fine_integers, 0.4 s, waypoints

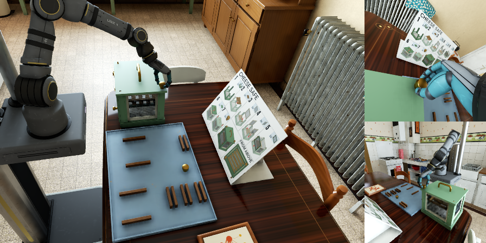R 503 135 227, 0 1 -100, 82 -57 -1, 21, tips 13 21 104, 19 55 106, 3 55 105. Base. Camera 311 -773 889, 23 69 -69, 97 -24 8
50275,13473,22661,-27717,-14554,-66,2079,1265,2136,10415,1874,5500,10571,339,5450,10549,0,0,0

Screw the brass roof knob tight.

50320,13436,22653,-31510,131,105,625,1482,3353,10109,1778,4665,10344,364,5012,10405,3,7,0
